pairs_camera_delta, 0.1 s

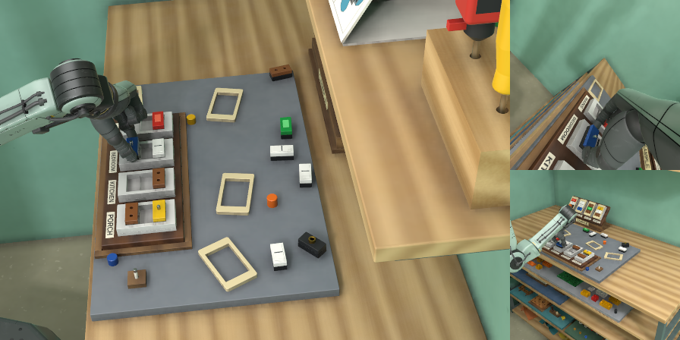R -229 -49 1534, 33 68 66, -9 -67 74, 23, tips 19 28 148, 20 86 150, 8 54 76, -13 51 67. Camera 1071, -5 -73 -68

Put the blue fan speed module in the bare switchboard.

position x=-1 y=+4 z=+3 grip=-15 thumb thumb_x=+1 thumb_y=+13 thumb_z=-3 index index_x=+1 index_y=-13 index_z=-3 middle middle_x=+0 middle_y=+0 middle_z=+0 ring ring_x=+0 ring_y=+0 ring_z=+1
